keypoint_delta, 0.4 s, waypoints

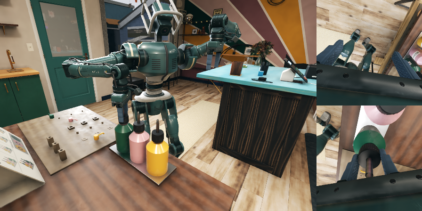R -156 323 638, 0 100 0, -17 0 -99, 45. L 289 113 827, 0 100 0, -61 0 -80, 110. Base. Camera 1307, 1 38 92, 100 -2 0

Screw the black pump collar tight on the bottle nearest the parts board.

R500500499502499514498501490 L500500500 B500500500
